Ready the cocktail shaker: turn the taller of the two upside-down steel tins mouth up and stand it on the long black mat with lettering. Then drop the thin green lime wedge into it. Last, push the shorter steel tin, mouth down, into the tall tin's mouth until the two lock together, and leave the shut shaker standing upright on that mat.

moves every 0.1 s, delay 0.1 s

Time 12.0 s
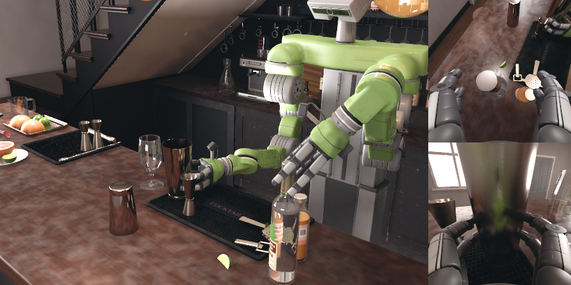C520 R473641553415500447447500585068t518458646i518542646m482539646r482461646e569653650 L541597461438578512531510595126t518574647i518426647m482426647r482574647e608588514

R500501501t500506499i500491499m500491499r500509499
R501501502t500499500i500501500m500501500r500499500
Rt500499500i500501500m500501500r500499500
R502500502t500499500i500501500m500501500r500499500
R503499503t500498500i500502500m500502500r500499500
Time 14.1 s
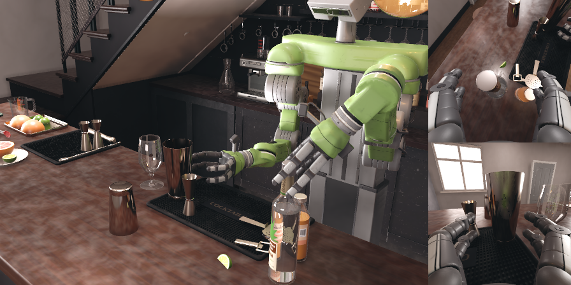C520 R492636560418494443443498582081t518453646i518549646m482550647r482451647e574651665 L541597461438578512531510595126t518574647i518426647m482426647r482574647e608588514

R534490475496482516500t500505500i500488500m500488500r500512500
R533489472497480516500t500503500i500488500m500488500r500512500
R528490469499479515500t500504500i500490500m500488500r500512500
R521492466501479514500t500509500i500495500m500495500r500505500
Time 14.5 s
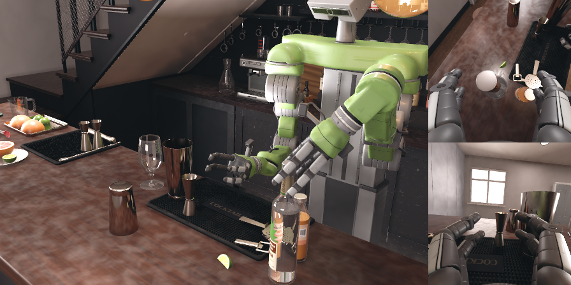C520 R506632548439474425426487566059t518460646i518534646m482535647r482465647e573658667 L541597461438578512531510595126t518574647i518426647m482426647r482574647e608588514

R515493465504480512500t500507500i500499500m500499500r500501500
R510494465506481510500t500506499i500490498m500491498r500509498
R507495464508481509500t500501500i500498500m500498500r500502500
R504496462510481508500t500502500i500497500m500497500r500503500
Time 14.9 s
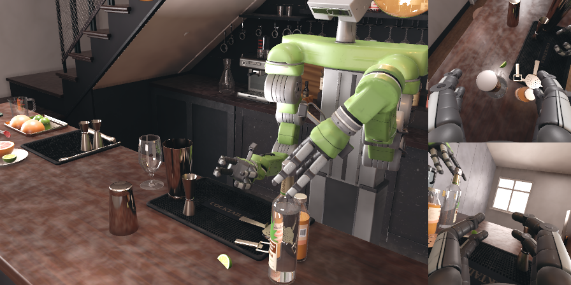C520 R513629532466471410414471542043t518468646i518527646m482528646r482472646e571662657 L541597461438578512531510595126t518574647i518426647m482426647r482574647e608588514

R501498460513482506500t500511498i500488497m500487497r500513497
R498499457516483505500t500501500i500502500m500501500r500499500
R496500455519484504500t500500501i500505501r500496501
R494500454522486503500
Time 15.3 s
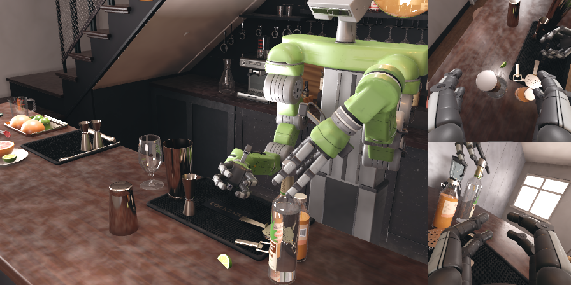C520 R514629514492487401410458512034t518473646i518523645m482523645r482477645e562657640 L541597461438578512531510595126t518574647i518426647m482426647r482574647e608588514

R493500455525488501500m500504501
R492500457526491501500
R493500460527493501500
R494499463527495500500
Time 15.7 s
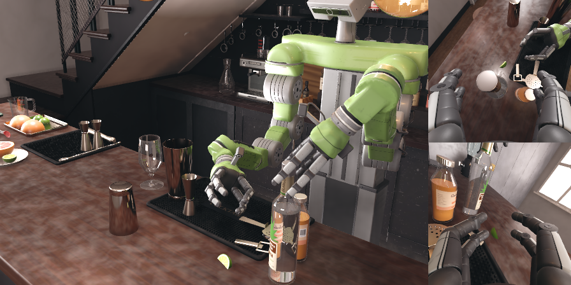C520 R511632494508521403411457483042t518471647i518529646m482529647r482471647e548645619 L541597461438578512531510595126t518574647i518426647m482426647r482574647e608588514

R495498467527498500500
R496498470527499500500
R498498475527500500500
R499498479526502500500
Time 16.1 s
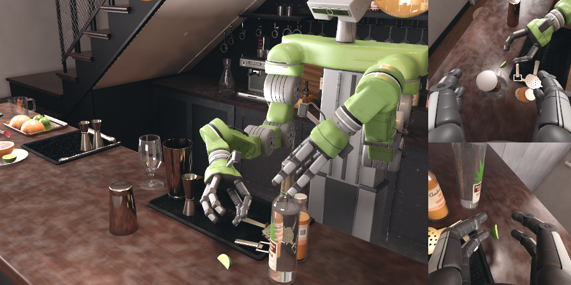C520 R509633480513556418412468464042t518471647i518529646m482529647r482471647e538627598 L541597461438578512531510595126t518574647i518426647m482426647r482574647e608588514

R501499484524503501500
R502500488521503501500e494459461
R502502493518503501500e496471467
R502504497514502501500e497480474
